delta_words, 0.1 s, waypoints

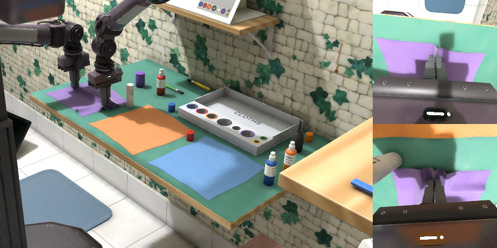R -247 834 1682, 0 100 0, -71 0 -70, 2. L -380 834 1817, 0 100 0, 71 0 71, 2. Base. Camera 852, 2 48 88, 100 -5 0

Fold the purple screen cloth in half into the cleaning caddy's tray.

R up 45 tipaway 0 close 1 L left 1 up 44 tipaway 0 close 1 B500500500
